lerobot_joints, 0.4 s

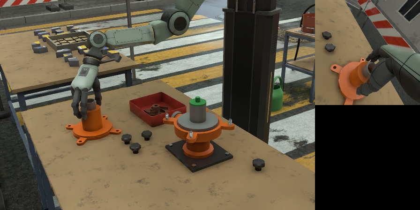R joints 25 35 56 27 -64 -49, 744 -196 877, 0 0 -100, 95 31 0, 98, tips 19 -2 149, 31 114 150, 8 115 150, -13 48 80. Torso joints 734. Base. Camera 1483 853 1440, -66 -62 -41, -67 74 -5
{"j1.pos": 24.6, "j2.pos": 35.2, "j3.pos": 55.7, "j4.pos": 27.0, "j5.pos": -64.4, "j6.pos": -49.0, "grip.pos": 85, "thumb_x.pos": 19.1, "thumb_y.pos": -2.3, "thumb_z.pos": 148.7, "index_x.pos": 30.9, "index_y.pos": 114.2, "index_z.pos": 150.3, "middle_x.pos": 8.2, "middle_y.pos": 114.7, "middle_z.pos": 149.9, "ring_x.pos": -13.3, "ring_y.pos": 48.3, "ring_z.pos": 79.5, "t1.pos": 733.9, "forward.pos": 0.0, "left.pos": 0.0, "turn_left.pos": 0.0}

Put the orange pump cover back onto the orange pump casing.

{"j1.pos": 24.7, "j2.pos": 35.4, "j3.pos": 55.4, "j4.pos": 27.2, "j5.pos": -64.4, "j6.pos": -49.5, "grip.pos": 73, "thumb_x.pos": 19.1, "thumb_y.pos": 6.4, "thumb_z.pos": 148.7, "index_x.pos": 30.9, "index_y.pos": 106.5, "index_z.pos": 150.3, "middle_x.pos": 8.2, "middle_y.pos": 106.0, "middle_z.pos": 149.8, "ring_x.pos": -13.3, "ring_y.pos": 48.3, "ring_z.pos": 79.1, "t1.pos": 733.9, "forward.pos": 0.0, "left.pos": 0.0, "turn_left.pos": 0.0}
